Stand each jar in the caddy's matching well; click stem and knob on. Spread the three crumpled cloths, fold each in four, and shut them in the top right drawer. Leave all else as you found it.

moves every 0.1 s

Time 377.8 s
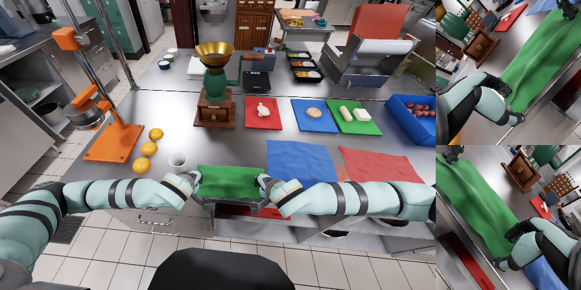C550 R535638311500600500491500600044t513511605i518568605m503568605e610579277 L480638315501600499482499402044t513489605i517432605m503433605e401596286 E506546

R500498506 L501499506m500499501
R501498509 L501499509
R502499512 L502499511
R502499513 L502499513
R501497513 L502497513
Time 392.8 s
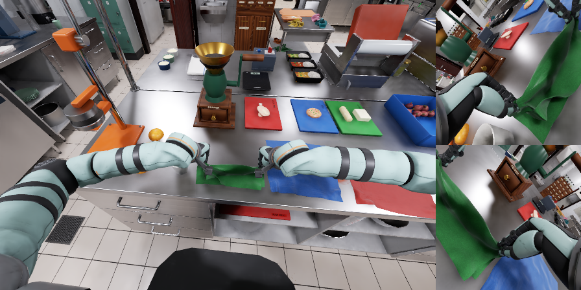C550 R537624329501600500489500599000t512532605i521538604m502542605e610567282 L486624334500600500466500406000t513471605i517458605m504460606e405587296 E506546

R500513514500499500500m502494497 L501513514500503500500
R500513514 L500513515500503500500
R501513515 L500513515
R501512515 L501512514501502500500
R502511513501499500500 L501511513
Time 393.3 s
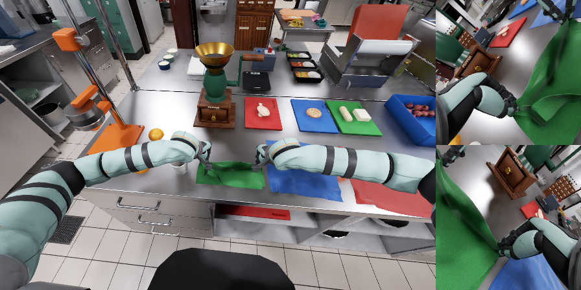C550 R538633339501600500487500599000t512532605i521538604m504542606e606571283 L487633343500600500462500408000t513471605i517458605m504460606e407588296 E506546

R501509511 L501509511
R501506507 L501506507
R500502504 L500502504
R500500501 L500500501
hold
hold
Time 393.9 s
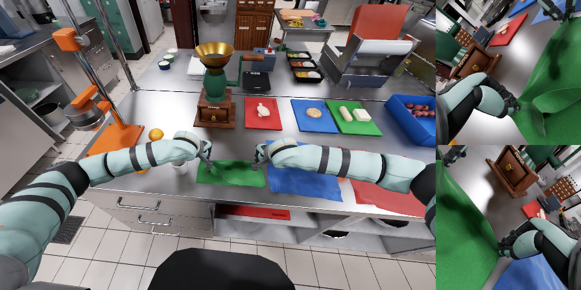C550 R538636342501600500487500599000t512532605i521538604m504542606e605573284 L487636346500600501462501408000t513471605i517458605m504460606e409589296 E506546

hold
Lt501484494i500511495m500504497
Lt500496498i501498500m499493500
Lt500509500i501484501m500482500
Lt499514500i500479500m500479500
Lt500515500i500481499m500483500
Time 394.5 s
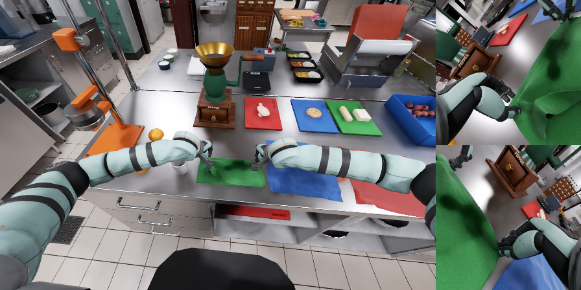C550 R538636342501600500487500599000t512532605i521538604m504542606e605573284 L487636346500600501462501408025t513480605i518442606m503442606e409590296 E506546

Lt500509500i500490499
Lt500503500m500497500
hold
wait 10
L500496499
L500492499
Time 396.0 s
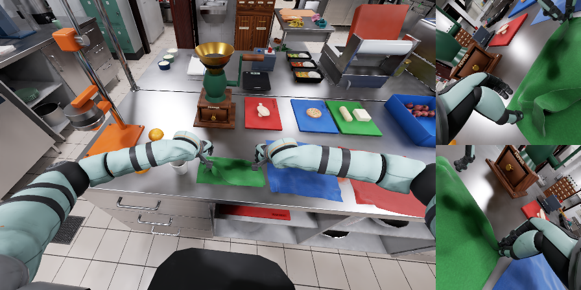C550 R538636342501600500487500599000t512532605i521538604m504542606e605573284 L487636346500600501462501408036t513485605i518436605m503436606e409589296 E506546

L500487499499501500500
L499482499
L497478498500504499500
L495476497500508499500e489482504
L494477497500509500500
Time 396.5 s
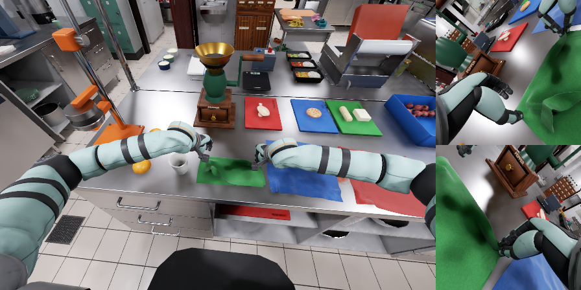C550 R538636342500600500487500599000t512532605i521538604m504542606e605573283 L486626346501600500455500410036t513485605i518436605m503436606e405583298 E506546

L494481497500509500500
L496486497500507500500
L497491498500505500500
hold
L500498499
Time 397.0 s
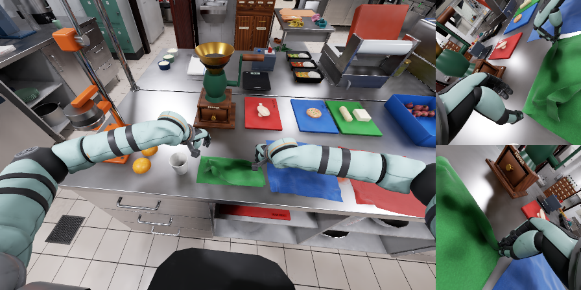C550 R538636342501600500487500599000t512532605i521538604m504542606e605573284 L484620345501600500446500416036t513485605i518436605m503436606e402578298 E506546

hold
hold
L500500499t500496500i500503500m500503500
L501502498499499500500t500490500i500508500m500509500
L503505498499498501500t500487500i500512500m500512500
L504507498499498502500t500492500m500509500
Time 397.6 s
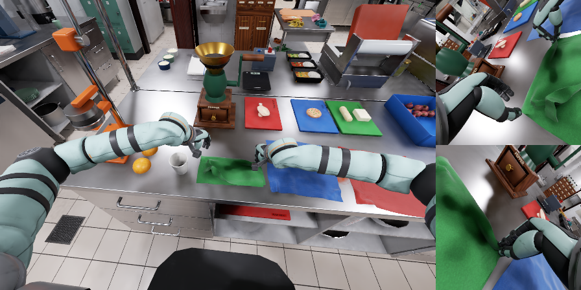C550 R538636342501600500487500599000t512532605i521538604m504542606e605573284 L485622345500600499447499415021t513477605i518443605m503444606e403579298 E506546

L505509498498497501500t500495499i500503499m500502499
L506511497498496501500t500499500i500502500m500503500
L506512497498497502500t500498500i500502500m500502500
L505511497498497502500t501493498i499506499m500504499
L505511497t500498500i500503500m500502500
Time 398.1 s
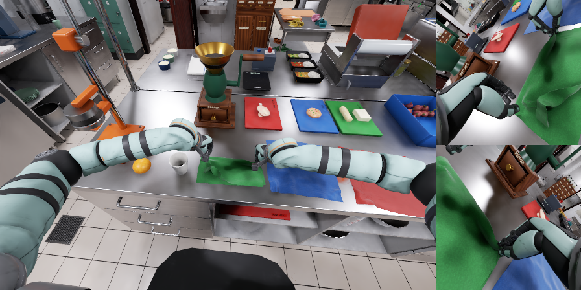C550 R538636342501600500487500599000t512532605i521538604m504542606e605573284 L487628344497600495451495413011t513472604i518449605m503449605e408583299 E506546

L503512497499498500500t500496499i500503499m500502499
L502511497t499502501i500499501m500500501
L502509497
L501506498
L500503499
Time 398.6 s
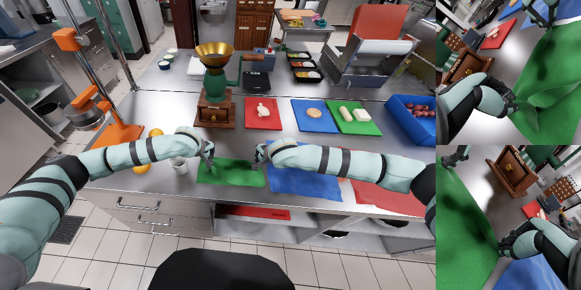C550 R538636342501600500487500599000t512532605i521538604m504542606e605573284 L489634343497600494454493412007t513470604i518450606m503451606e409586298 E506546

Lm500500499
L500499499
hold
hold
L500499499500500501500
L500500499
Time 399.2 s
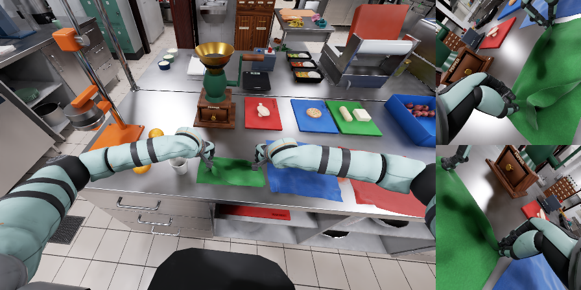C550 R538636342501600500487500599000t512532605i521538604m504542606e605573284 L489635343497600494454493412008t513471604i518450606m503451605e410587298 E506546

L501501499
L500502499
L500502498
L500502498
L500501499
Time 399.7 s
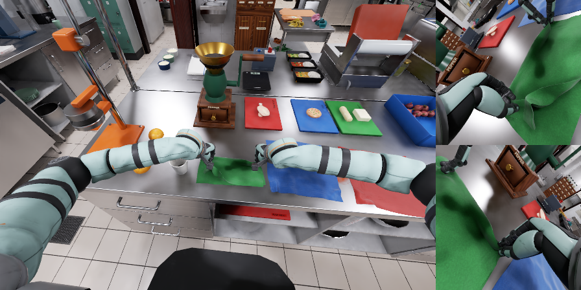C550 R538636342501600500487500599000t512532605i521538604m504542606e605573284 L489637343496600494454493412008t513471604i518450606m503451605e410587298 E506546

L500501500
L500501499
L499501499
L499501499
L499501499
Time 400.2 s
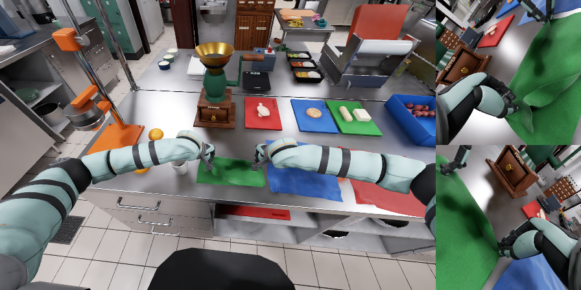C550 R538636342501600500487500599000t512532605i521538604m504542606e605573284 L489638343496600494454493412008t513471604i518450606m503451605e410588298 E506546

L500501499
L500501499
hold
L500499499
hold
hold
hold
Li501499500
hold
hold
hold
Li500498500
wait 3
L499500497t500506500i499492500m500494500
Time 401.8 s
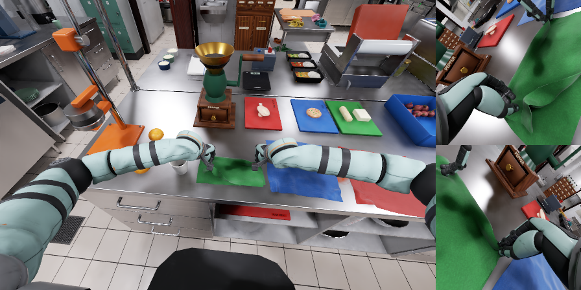C550 R538636342501600500487500599000t512532605i521538604m504542606e605573284 L489639343496600494454493412008t513471604i518450605m503451605e410588298 E506546

L498500496t500512500i499485500m500488500
L498500496t500517500i499478499m500482500
L498500496t500518500i499473499m500477500
L498500496t500519500i499470497m500473499
L498500497t500519500i500470495m501470497
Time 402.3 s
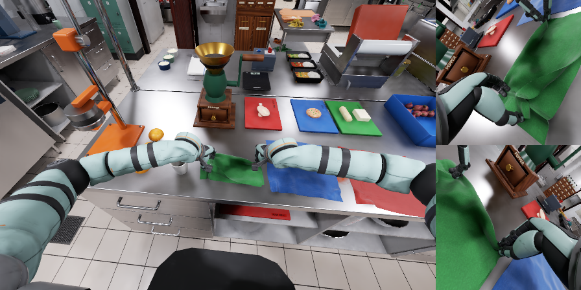C550 R538636342501600500487500599000t512532605i521538604m504542606e605573284 L488638342497600494454493412048t512489605i517426604m503430604e409589297 E506546

L499500497t500516499i500476493m501472495
L499500496i501498501m501479496
L498499496i501510505
L498498496i501513506m500501502
L498498496m499512504
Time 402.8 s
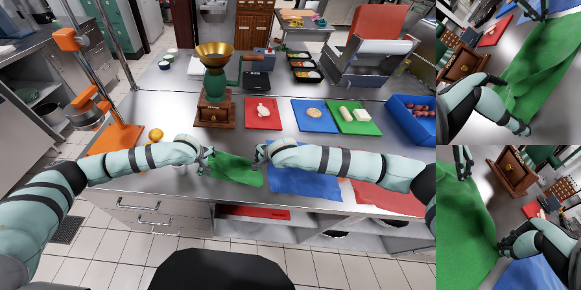C550 R538636342501600500487500599000t512532605i521538604m504542606e605573283 L487639340497600494454493412081t512508604i518409603m504398600e408589296 E506546

L498499496i500506502m499515505
L498500496i500505501
L498500496i500504501m500508502
L498500496m500507501
L498500496m500507501
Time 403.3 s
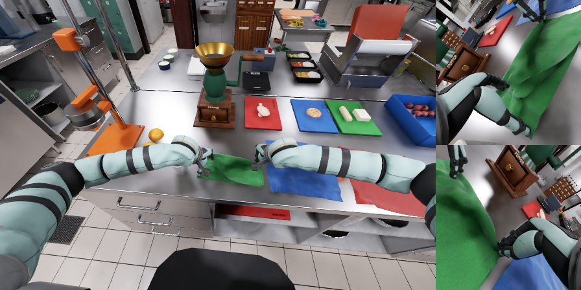C550 R538636342501600500487500599000t512532605i521538604m504542606e605573284 L486638339497600495454494412081t512507604i518416605m503411605e407589296 E506546

L498500496
L499500496i500499500m500504501
L499500495
L498500495i501498499m500503501
L498500496
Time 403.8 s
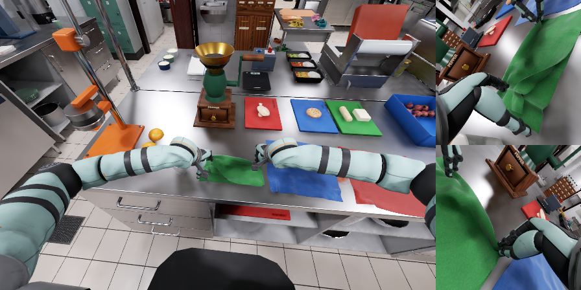C550 R538636342501600500487500599000t512532605i521538604m504542606e605573284 L486638337497600494454494412080t512508604i518415606m503414605e405589295 E506546

L498500496
L498500496i500499500m500502501
L498500496
L498500496m500501501
hold
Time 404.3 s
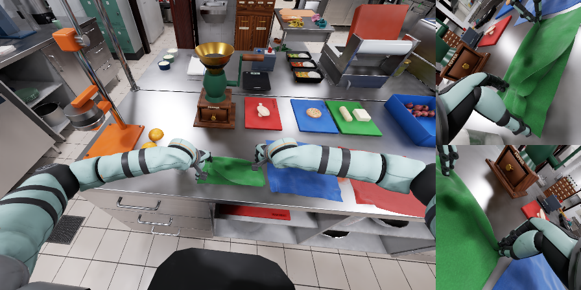C550 R538636342501600500487500599000t512532605i521538604m504542606e605573284 L485638335497600495454494412081t512508604i518414605m503414606e404589294 E506546

L499500497
hold
hold
hold
L500499499m500502500
L500497499
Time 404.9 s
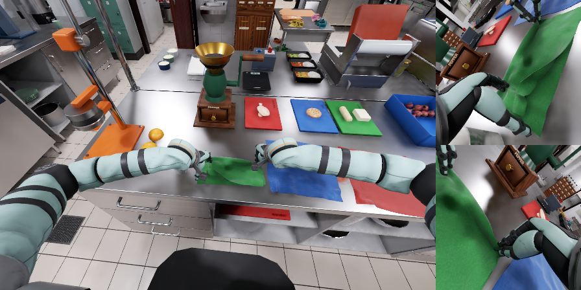C550 R538636342501600500487500599000t512532605i521538604m504542606e605573284 L485638335496600494454493412081t512508604i518414605m503414606e404589294 E506546

L500493499m500501500
L500490499
L500487499m500499500
L501485499
L503486501m500499499
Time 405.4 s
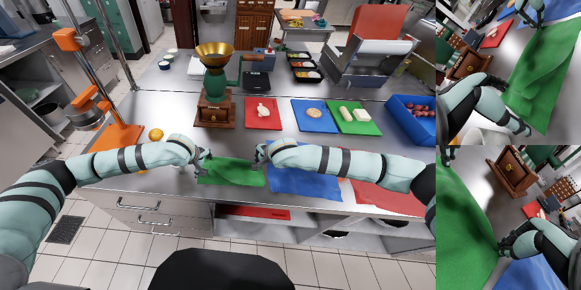C550 R538636342501600500487500599000t512532605i521538604m504542606e605573284 L485632335496600494454493412081t512508604i518414605m503414606e404586295 E506546

L505488503500501500500
L508492504500502500500m500499500
L510495505500502500500
L511497506500503500500
L511497506500503499500
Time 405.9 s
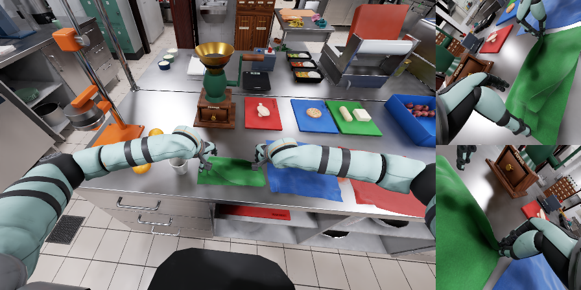C550 R538636342501600500487500599000t512532605i521538604m504542606e605573284 L489629338496600494451493413081t512508604i518414605m503413605e408585299 E506546

L511498506501503499500
L511498506
L511500505500502500500
L511502504500502500500
L509504503
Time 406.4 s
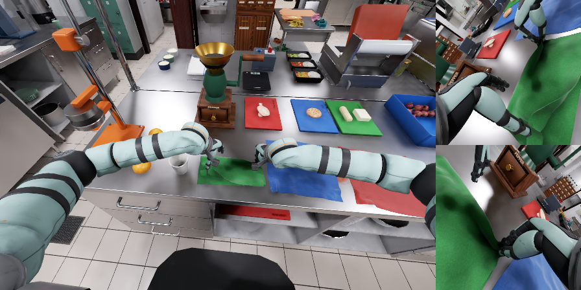C550 R538636342501600500487500599000t512532605i521538604m504542606e605573284 L496630341496600494447493416081t512508604i518414605m503413605e413585301 E506546

L506505501501501499500
L503504499
L501502498
L501501499
hold
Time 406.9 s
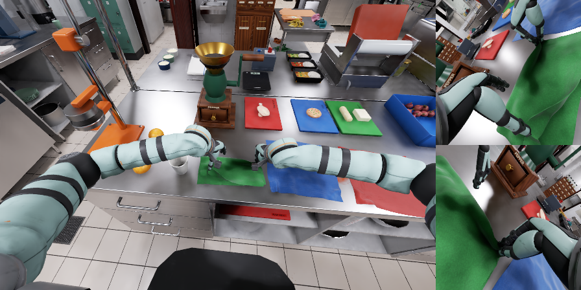C550 R538636342501600500487500599000t512532605i521538604m504542606e605573284 L498633342497600495446494416081t512508604i518414605m503413605e415587301 E506546

hold
L499498499
Lt500495501i499503500m500502500
Lt500489501i499509500m500508500
L500498499t500486501i500512500m500511500
L500497499t500489500i500511500m500511500
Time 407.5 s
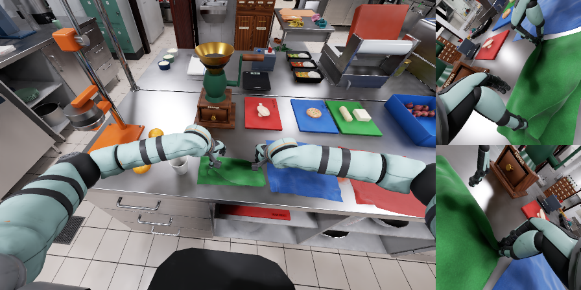C550 R538636342501600500487500599000t512532605i521538604m504542606e605573284 L497632342497600495446494416061t513496605i518424605m503422605e415587301 E506546

L500496500t500491500i500511500m500512500
L500496500t500490500i500512500m500512500
L500496499t500489500i500512500m500512500
Lt500490500i500512500m500512500
L500497499t500490500i500513500m500513500
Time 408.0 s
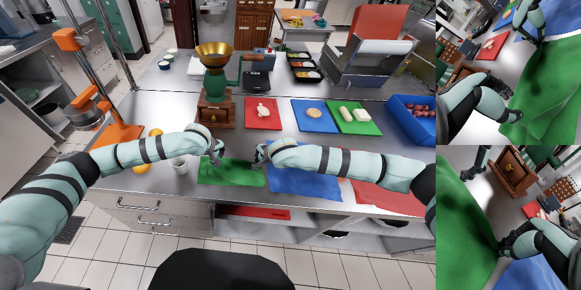C550 R538636342501600500487500599000t512532605i521538604m504542606e605573284 L498631342497600495446494416032t513483605i518440606m503438606e415586301 E506546

Lt500489500i500506500m500512500
Lt500492500i500506500m500506500
Lt500495499m500504499
Lt500497499i500504499m500502499
Lt501492498i500506498m500504499
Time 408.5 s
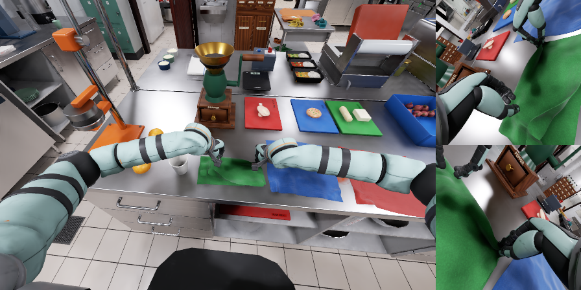C550 R538636342501600500487500599000t512532605i521538604m504542606e605573283 L498631342497600495446494416009t513472604i518451605m503450605e415586301 E506546

Lt500498500i500502500m500501500
Lt501494498i500504499m500502499
Lt500502501i500497501m500499501
hold
Lt499503501i500497501m500499501
Li500499500
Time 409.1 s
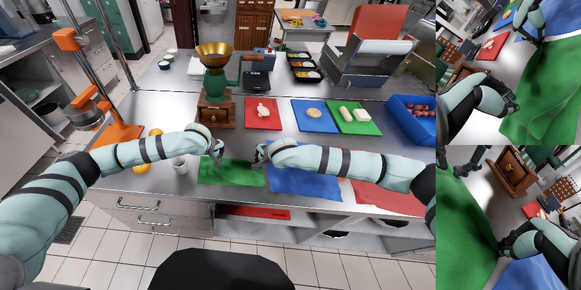C550 R538636342501600500487500599000t512532605i521538604m504542606e605573283 L498631342497600495446494416008t513471604i518451605m503450606e415586301 E506546

hold
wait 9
L500502500501500500500
L500505500
L500506499
L499506499
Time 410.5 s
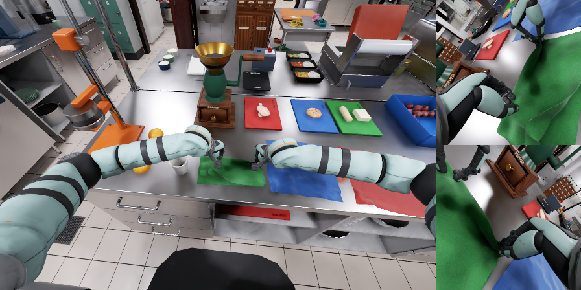C550 R538636342501600500487500599000t512532605i521538604m504542606e605573283 L498633342497600496446495416008t513471604i518451605m503450606e415587301 E506546

L499506499
L500506499
L500504499
L500503499
L500503499
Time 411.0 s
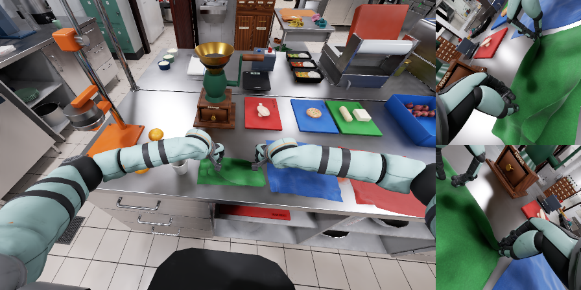C550 R538636342501600500487500599000t512532605i521538604m504542606e605573284 L498636342497600496446495416008t513471604i518451605m503450606e416589300 E506546

L499502499
L499502499
hold
L500501499
hold
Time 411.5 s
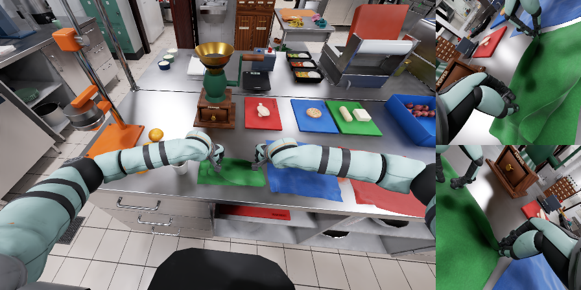C550 R538636342501600500487500599000t512532605i521538604m504542606e605573284 L498638342497600496446495416008t513471604i518451605m503450606e416590299 E506546

L500500499
L500501499
hold
Lm500499500
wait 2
L499500497t500506500i500493500m500493500
L498500496t500511500i500485500m500485500
L498500496t500516500i500478499m500478499
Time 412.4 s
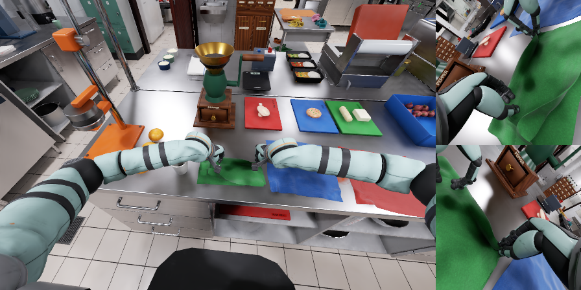C550 R538636342501600500487500599000t512532605i521538604m504542606e605573284 L497639342497600496446495416012t512473604i518449605m504448605e416590299 E506546

L498500496t500518500i500472498m500474498
L498500496t500519500i500470497m500472497
L497500497t500519500i500470495m500472496
L497500497t500519499i500476494m500473495
L498499496i500491498m500480496
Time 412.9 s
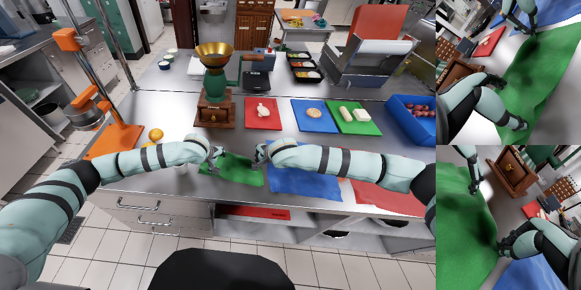C550 R538636342501600500487500599000t512532605i521538604m504542606e605573284 L496639340497600496446495416081t512503605i518403600m503404601e414590298 E506546

L498498496t501509498i500506503m500495500
L498498496t500503499i500512505m500511505
L498499496t500501500i500509504m500515506
L498499496t500499500i500505502m500512504
L498499496m500509503
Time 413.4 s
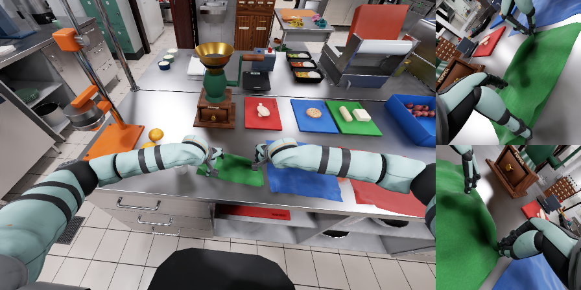C550 R538636342501600500487500599000t512532605i521538604m504542606e605573284 L495639339497600496446495416081t513510603i518410604m503406604e413591298 E506546

L498500496i500502501m500508502
L498500497m500507502
L497500496
L497500496i501500500
L497501496m500505501
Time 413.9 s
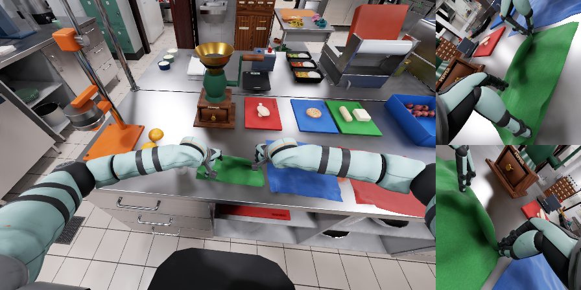C550 R538636342501600500487500599000t512532605i521538604m504542606e605573284 L494638337498600497446496416081t513510603i518412605m503412605e412591297 E506546

L498501496i500499500
L498501496
L498500496
L497500496m500503501
L497501496
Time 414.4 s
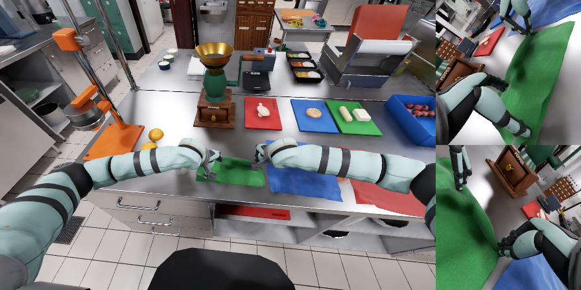C550 R538636342501600500487500599000t512532605i521538604m504542606e605573284 L494638336497600497446496416081t513510603i518412605m503413605e410591296 E506546

L498501496m501501501
L498500496
L497500496
hold
L499501498
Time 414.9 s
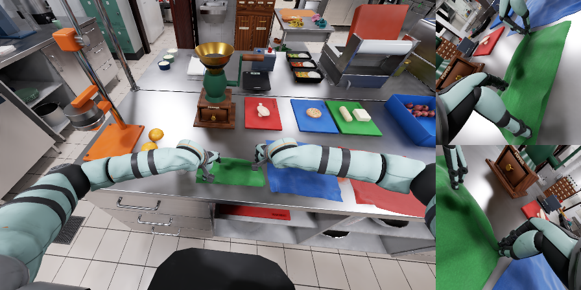C550 R538636342501600500487500599000t512532605i521538604m504542606e605573284 L493638335498600496446496416081t513510603i518412604m504412606e409591296 E506546

L499501498
Lm499502500
hold
hold
Rt502518493i495494497m500496497
Rt501506497i497502500m500505499 L499500499
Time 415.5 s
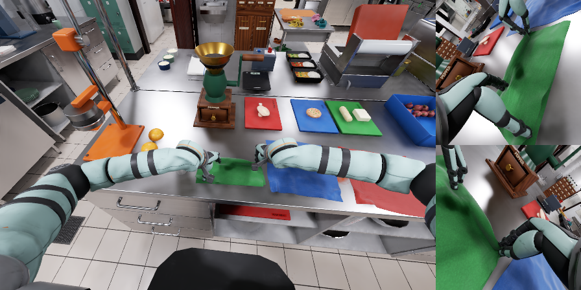C550 R538636342501600500487500599000t512532605i521539605m504542605e605573284 L492638334498600496446496416081t513510603i518412604m504411605e409591295 E506546

Rt501491499i497516501m500515500
Rt502485500i500520501m500517500
Rt502483500i499519499m500515500 Lm500503501
Rt500490500i499510499m500507500
Rt500497500i499503500m500502500
